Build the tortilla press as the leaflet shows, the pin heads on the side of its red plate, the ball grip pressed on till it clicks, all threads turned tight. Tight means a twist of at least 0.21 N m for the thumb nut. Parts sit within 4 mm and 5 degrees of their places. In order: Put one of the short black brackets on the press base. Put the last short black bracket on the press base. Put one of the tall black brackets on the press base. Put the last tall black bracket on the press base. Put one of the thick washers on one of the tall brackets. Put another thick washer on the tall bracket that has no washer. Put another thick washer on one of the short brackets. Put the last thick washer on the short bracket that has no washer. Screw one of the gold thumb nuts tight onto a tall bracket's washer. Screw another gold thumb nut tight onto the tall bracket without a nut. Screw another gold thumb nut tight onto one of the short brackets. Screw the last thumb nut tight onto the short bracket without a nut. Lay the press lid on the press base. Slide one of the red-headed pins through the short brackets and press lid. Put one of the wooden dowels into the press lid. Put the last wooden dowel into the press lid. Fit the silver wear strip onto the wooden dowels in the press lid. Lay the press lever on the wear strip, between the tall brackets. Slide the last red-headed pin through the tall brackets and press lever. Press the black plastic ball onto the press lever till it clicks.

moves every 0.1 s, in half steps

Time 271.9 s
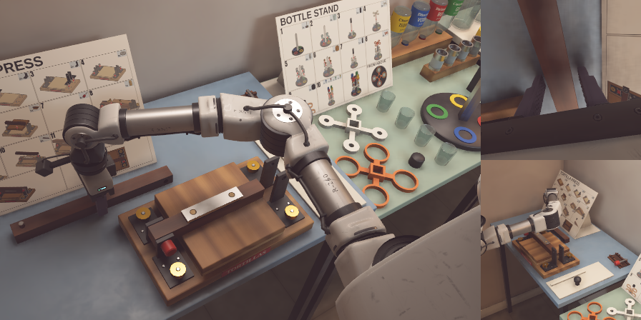C549 R450711398499600500447499585048e541644400

hold
R500500500500500500460
R500500500500500500468
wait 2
R500488500
R502464500
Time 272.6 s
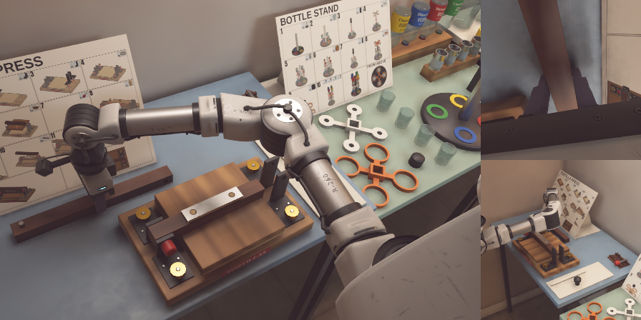C549 R451710398499600500447499585031e541644400

R510436498498500500500
R522410496
R540404493496498498500
R562414489496498496500
R580432487496500496500
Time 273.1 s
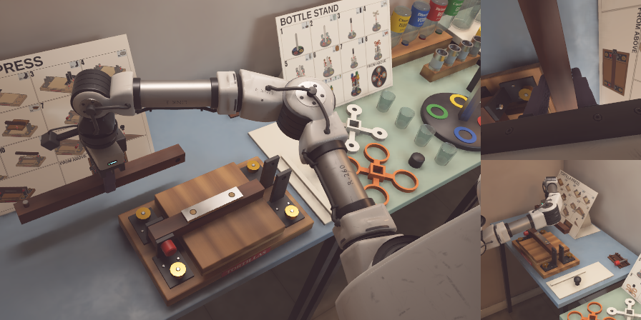C549 R457691397500600498446501584031e550633401

R594450483494500496500
R602464481494500496500
R604472481494500496500
R606476481494498496500
R608478481496498496500
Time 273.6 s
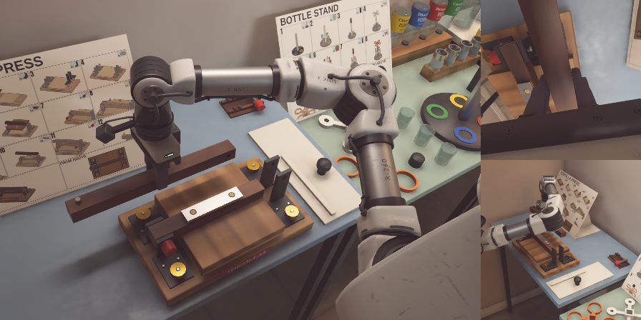C549 R487679392503600494445506584031e575626404

R606478481496500496500
R602480481494500496500
R586490485
R560504491496500496500
R534508494
